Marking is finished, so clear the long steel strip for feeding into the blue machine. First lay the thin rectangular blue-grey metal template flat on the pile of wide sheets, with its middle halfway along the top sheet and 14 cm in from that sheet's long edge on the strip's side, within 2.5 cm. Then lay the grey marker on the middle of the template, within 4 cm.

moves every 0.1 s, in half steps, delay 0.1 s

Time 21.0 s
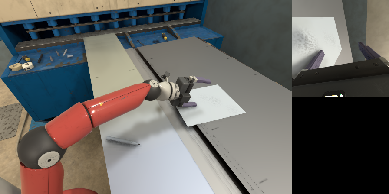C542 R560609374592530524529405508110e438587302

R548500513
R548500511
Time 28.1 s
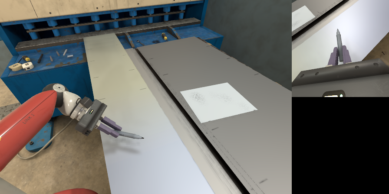C542 R477616332578559480476500403015e416581257

R520496507500496500500
R544494518500492500500
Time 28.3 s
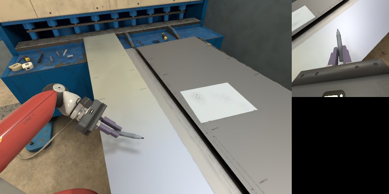C542 R477616331579559480476500403015e416581257

R571492530500488500500
R590490538502486500500
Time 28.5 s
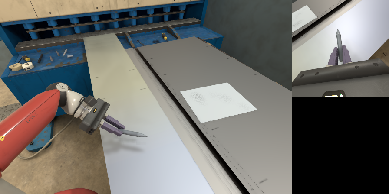C542 R481615333579559482478499402015e416580259

R599488542502484500500
R599488542502482500500
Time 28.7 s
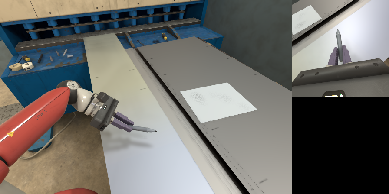C542 R490615337579559486483500402015e417580263

R597490544500480498500
R599492543500480498500
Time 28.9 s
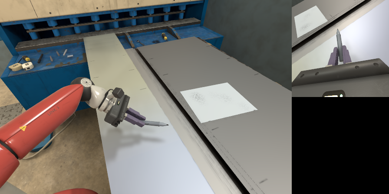C542 R500614342580559491489500401015e418580268

R599494543501480498500
R597496544502480500500
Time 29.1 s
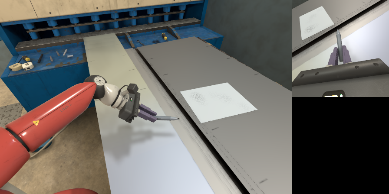C542 R511613347581559496495499400015e420580274

R596498546502478500500
R596498548500478500500
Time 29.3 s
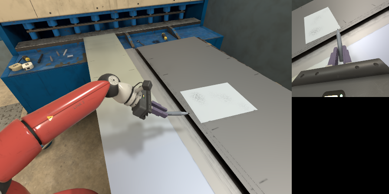C542 R521613352581559502502500400015e422580280

R596498548501478498500
R596500546501478498500
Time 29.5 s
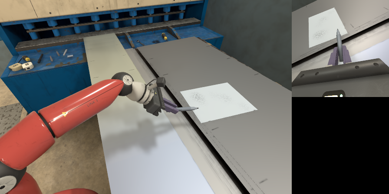C542 R532613357580559508510500401015e426581288

R596502546501478498500
R594504549500478500500
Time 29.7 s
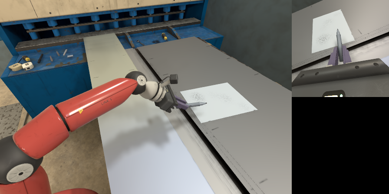C542 R542613362580559514517500402015e431583295

R594508549500478500500
R590510546502478500500
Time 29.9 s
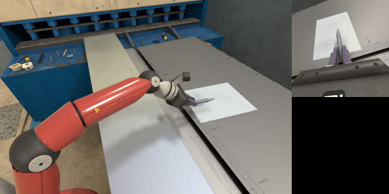C542 R552614367578559520525499403015e438587301

R573520536502484500500
R553528524
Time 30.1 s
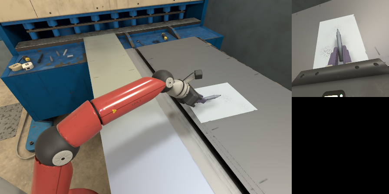C542 R562615372576559526532499405015e447591305

R532530515501496498500
R520526507
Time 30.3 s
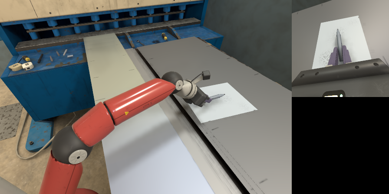C542 R568618375575559528535500406015e453594308

R507514502
hold
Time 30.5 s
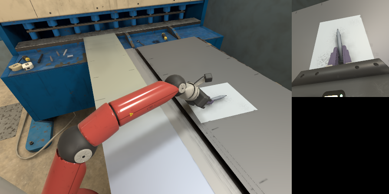C542 R570621376576559529536500407015e454596309

hold
R499498496
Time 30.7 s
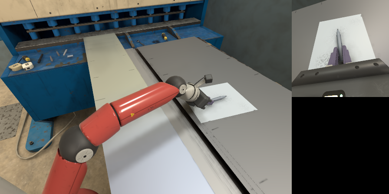C542 R571622376576559529536500407015e455596309

R500498498500500500536
hold
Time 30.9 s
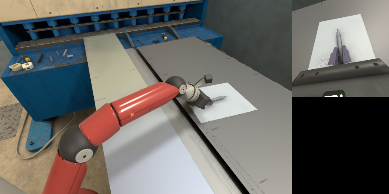C542 R571622376576559529536500407015e455596309

hold
hold
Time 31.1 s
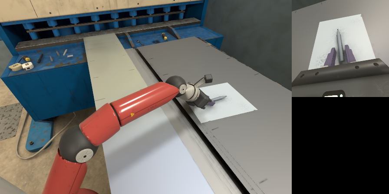C542 R571622376576559529536500407037e455596309

hold
hold
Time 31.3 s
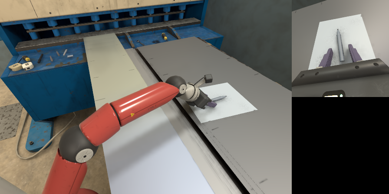C542 R571622376576559529536500407051e455596309

R497494497
R488474493
R474452488
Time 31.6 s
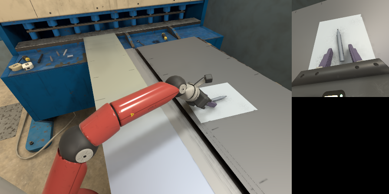C542 R570622376576559529536500407051e455596309

R456442482
R445446477
